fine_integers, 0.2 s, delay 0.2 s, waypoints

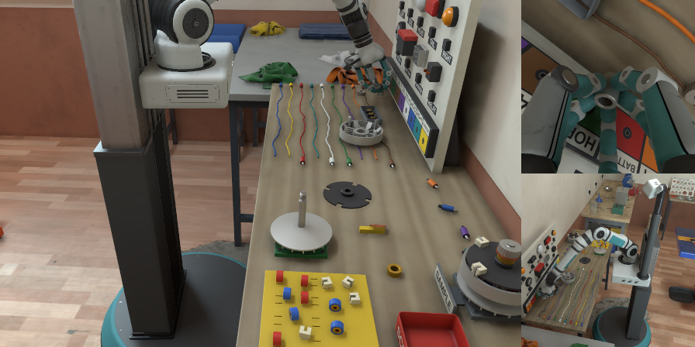R 644 320 63, 41 -15 -90, 35 94 0, 19, tips 0 -17 146, 17 -5 146, 10 14 147, -10 15 146, -18 -5 147. Base. Camera 235 -1089 565, 1 86 -51, 100 -1 0
64419,31996,6266,4750,26482,-1047,1914,0,-1727,14598,1671,-504,14604,1021,1405,14675,-1030,1485,14601,-1769,-544,14653,0,0,0

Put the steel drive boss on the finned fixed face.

62534,27818,9350,4783,26538,-1042,413,0,-685,14060,199,-75,13813,54,87,13813,-247,337,13881,-187,-26,13783,-44,44,0
